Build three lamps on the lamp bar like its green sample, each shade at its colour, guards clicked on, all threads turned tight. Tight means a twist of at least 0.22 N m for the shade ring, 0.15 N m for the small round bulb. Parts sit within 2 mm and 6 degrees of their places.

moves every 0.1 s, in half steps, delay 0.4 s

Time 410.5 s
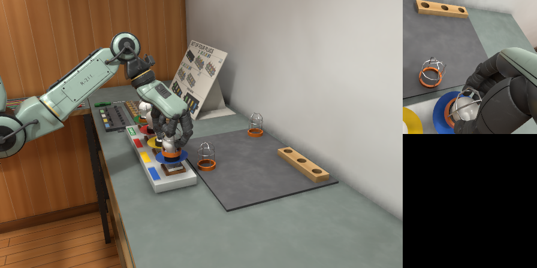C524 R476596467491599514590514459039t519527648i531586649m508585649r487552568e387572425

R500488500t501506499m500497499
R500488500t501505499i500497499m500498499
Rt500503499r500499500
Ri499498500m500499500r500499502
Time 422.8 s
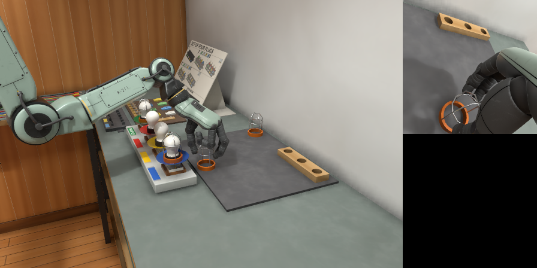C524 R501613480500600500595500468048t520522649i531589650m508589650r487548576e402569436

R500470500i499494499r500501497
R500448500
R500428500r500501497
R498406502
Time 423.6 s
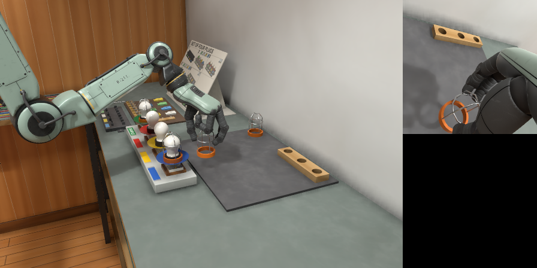C524 R500597480501600500595500468048t519522649i531589650m508589650r487550570e405569438

R397470538
R389490541500502502500
R397506540500502502500
R426520527
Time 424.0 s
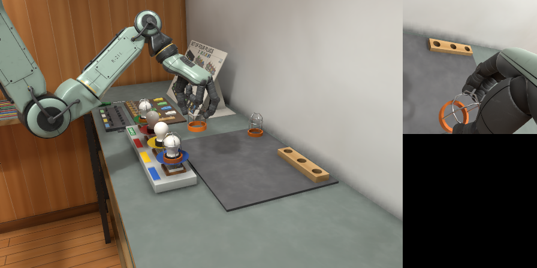C524 R487580485501600500594499467048t519522649i531589650m508589650r487552567e405568441

R459526515
R484520507
hold
hold
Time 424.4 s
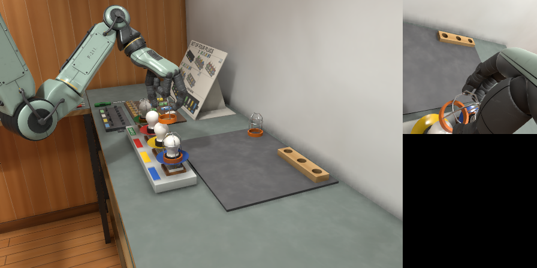C524 R469581492501600500594499466048t519522649i531589650m508589650r487552567e396570440

hold
R500502500500502500500
R498504498
R498508498500502500500
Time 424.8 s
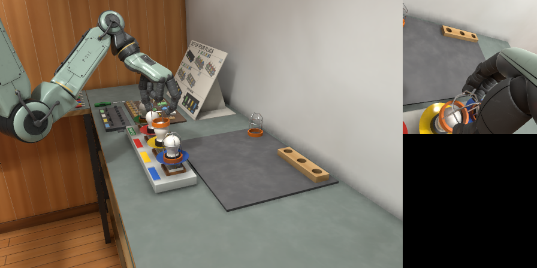C524 R467583493500600500594500466048t519522649i531589650m508589650r487552567e395570439

R500510500
R500510500
R500510500
R500510500
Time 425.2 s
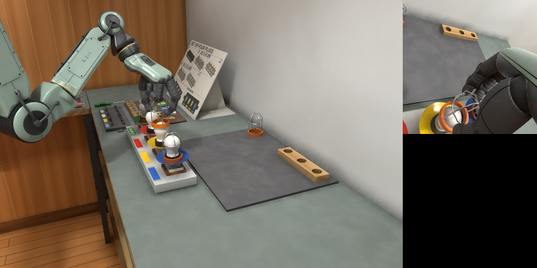C524 R467584493500600500593500464048t519522649i531589650m508589650r487552567e395570438

R500510500
R500510500
R500510500
R500510500
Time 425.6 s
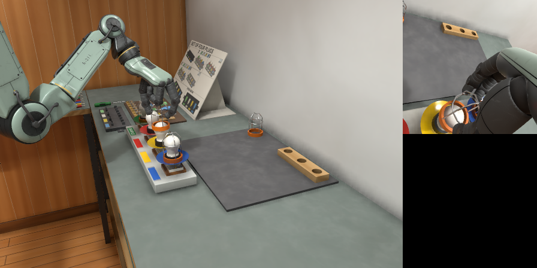C524 R467587493500600500593500464048t519522649i531589650m508589650r487552567e394570438

R500510500
R500510500
R500510500
R500510500
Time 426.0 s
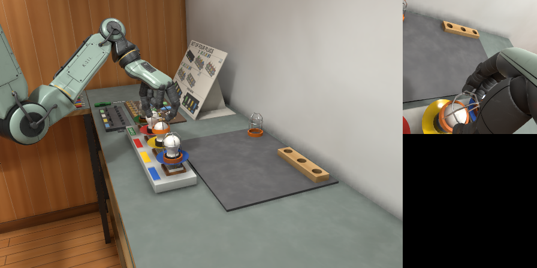C524 R467589493500600500593500464048t519522649i531589650m508589650r487552567e394570437

R500512500
R500512498
R498510498
R498510500
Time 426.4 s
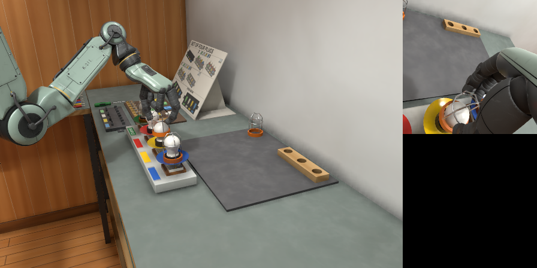C524 R467591493500600500593500464048t519522649i531589650m508589650r487552567e393571436

R500510500
R500510500
R500510500
R500510500
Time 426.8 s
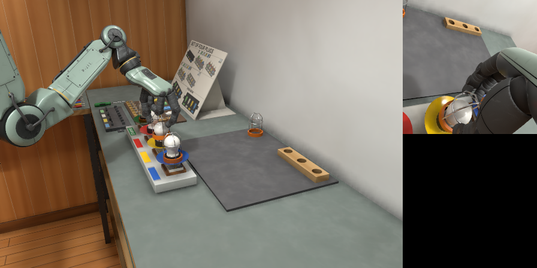C524 R467593493500600500593500464048t519522649i531589650m508589650r487552567e392571435

R500510500
R500510500
R500510500
R500510500
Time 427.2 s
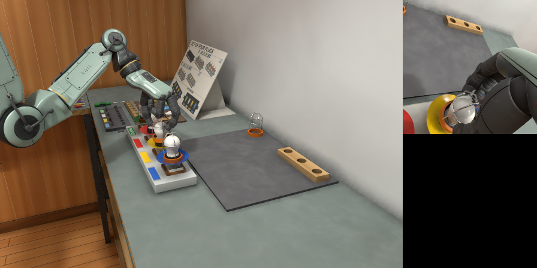C524 R467596493500600500593500464048t519522649i531589650m508589650r487552567e392571434

R500510500
R500508500
hold
hold
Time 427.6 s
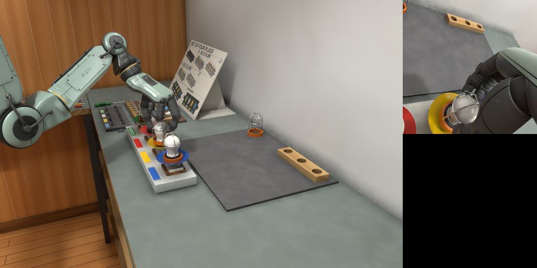C524 R467598493500600500593500464048t519522649i531589650m508589650r487552567e391571433

Rt501510499i499495499m500495499
Rt500503500i500498500m500498500
Rt500499500i500501500m500501500
hold
Rt500499500i500501500m500501500
Ri500501500m500501500
Rt500497500i500503500m500503500
Ri500503500m500503500
Rt500498500i500503500m500503500r500499502
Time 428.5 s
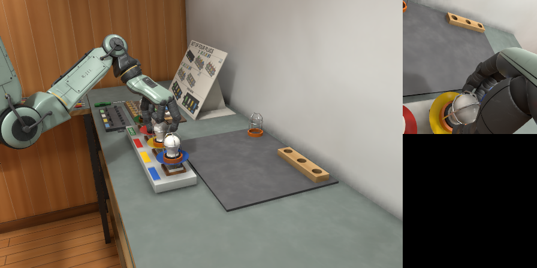C524 R467599493500600500593500464052t519520649i531590650m508591650r487552567e391571433

Rr500498506
Rr500497508
R500496500i499500500r500498508
R500492500r500499506
R500484500r500500504
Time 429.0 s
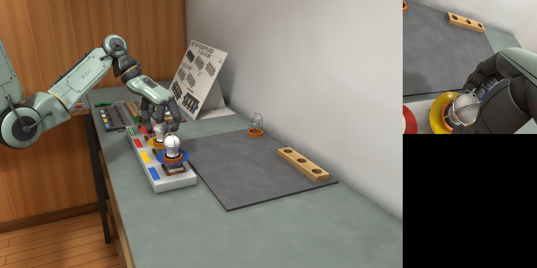C524 R467599493500600500593500464057t519518649i531593650m508594650r487551568e391571433

R502476500
R506468498
R514462495r500500501
R525462492
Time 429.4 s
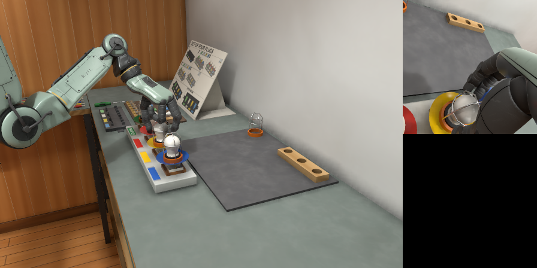C524 R467598493500600500593500464058t519517649i531594650m508594650r487548578e391571434

R533468488
R533480488
R529490490
R518500493
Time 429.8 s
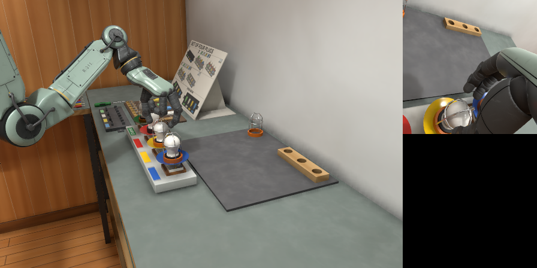C524 R470590492500600500593500464058t519517649i530594650m508594650r487548580e394570436

R508508497
R502514498
R500516500
R500520500t501501500
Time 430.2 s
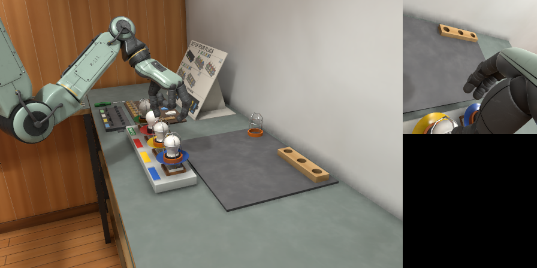C524 R476587490500600500593500464058t519517649i530594650m508594650r487548580e397570438

R500526500t501502500
R500528500
R500530498t502502501
R500530498t503502501
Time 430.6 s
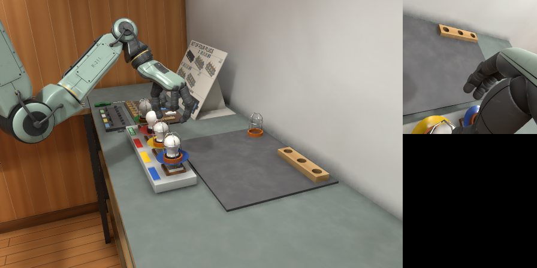C524 R476588489500600501593501464058t518517648i530594650m508594650r487548580e397570438

R500528498
R500520500
R500510500t504502501
R500496500
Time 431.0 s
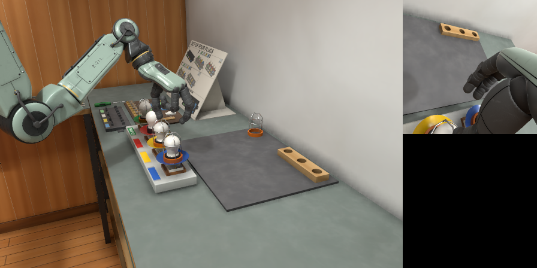C524 R476589489498600502593502464058t518517648i530594650m508594650r487548580e397570438

R498486500
R498486500
Rt499500500
Rt498499500
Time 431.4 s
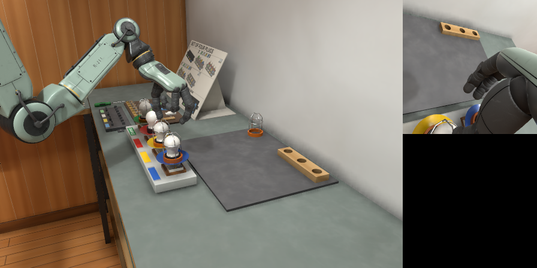C524 R476588489498600501593502464057t519518649i530594650m508594650r487548580e397570438

hold
R504498502t499498500i500501500m500501500
R512490507t499495500i500505500m500504500
R523480518
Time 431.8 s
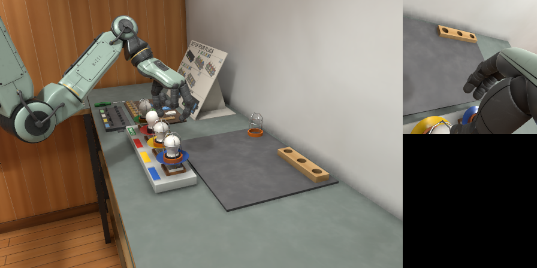C524 R476586489500600500593500464056t521519649i530594650m508594650r487548580e397570438

R548470537500502500500
R575462555
R592456566500502500500
R598452570
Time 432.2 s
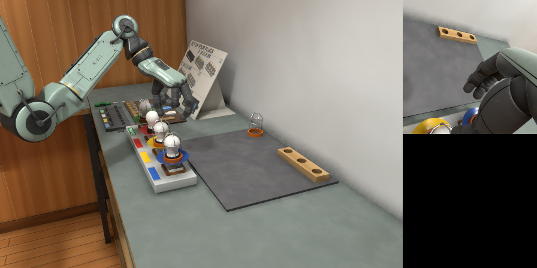C524 R478585490500600500593500464062t520516649i530597650m508597650r487548580e400569441

R598448572
R596448572502502498500
R596450572502504498500
R594452570
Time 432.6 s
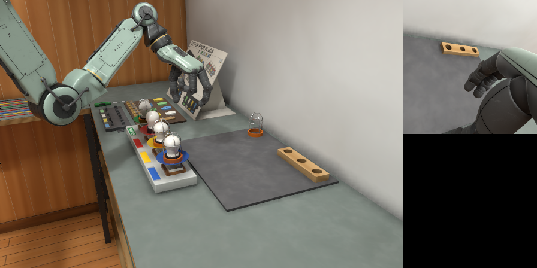C524 R497575505499600499593500463065t519514649i530599650m508598650r487548580e417560458

R586456564
R577460555502502498500
R569464551
R557470544
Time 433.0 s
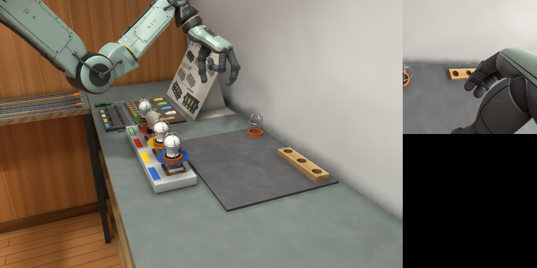C524 R518564520499600499592501461065t519514649i530599650m508598650r487548580e434543473

R548476537
R546478535
R546478535
R540480531500502498500
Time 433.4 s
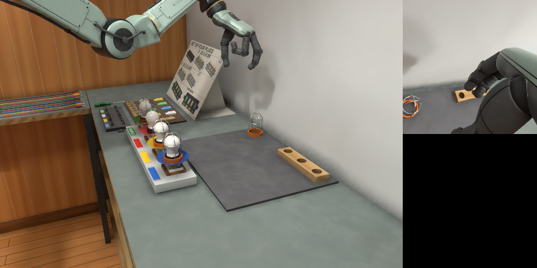C524 R532557530499600499592501460065t519514649i530599650m508598650r487548580e446524483

R533484524
R519490515
R506498504
hold
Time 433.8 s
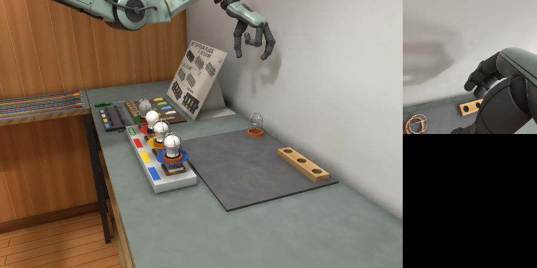C524 R542552538499600499592501460065t519514649i530599650m508598650r487548580e453507488

hold
hold
R500508500e498514498
R500518500e496522498
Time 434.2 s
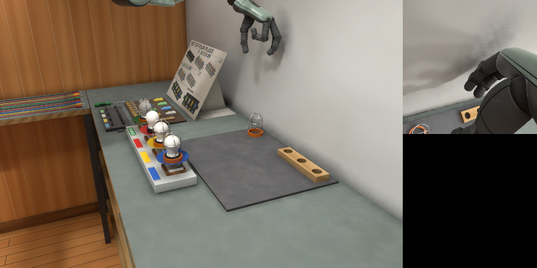C524 R546551540500600499591500459065t519514649i530599650m508598650r487548580e454501490

R500528500e498530498
R500536500e500538500
R500546500e498548498
R500554500e498550498
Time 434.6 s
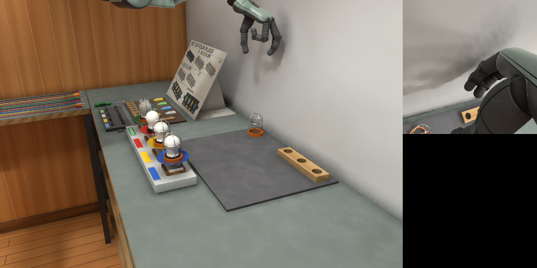C524 R546552540500600500591500459065t519514649i530599650m508598650r487548580e454503490

R500558500e498550498
R500554500e498550498
R500544500e500548498
R500544500e500546500
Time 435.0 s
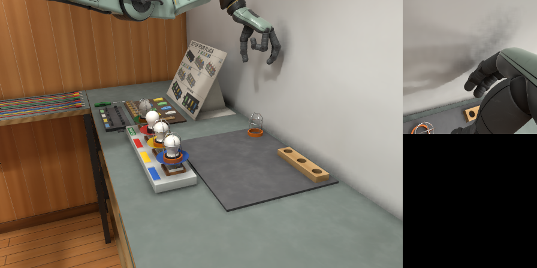C524 R546561540500600500591500459065t519514649i530599650m508598650r487548580e454513490

R500544500e500546500
R500544500e500546500
R500542500e500546500
R500544500e500546498
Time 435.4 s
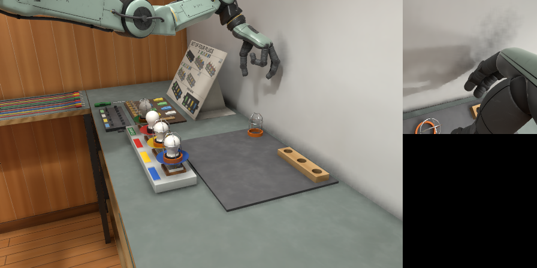C524 R546574540500600500591500459065t519514649i530599650m508598650r487548580e454523490

R500544500e500546498
R500544500e500546498
R500546500e500548498
R500544500e500546498
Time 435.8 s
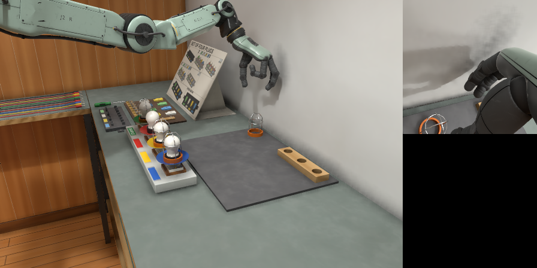C524 R546582540500600500591500459065t519514649i530599650m508598650r487548580e454533490

R500542500e500546500
R500538500e500544500
R500530500e500542500
R500518500
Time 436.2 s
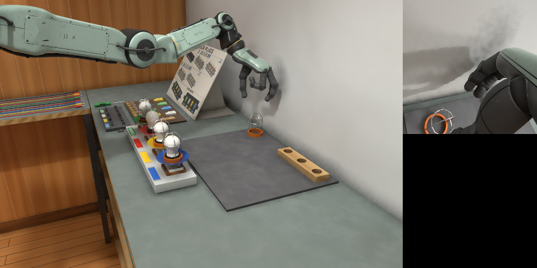C524 R546594540500600500591500459065t519514649i530599650m508598650r487548580e454543490

R500508500
hold
hold
hold
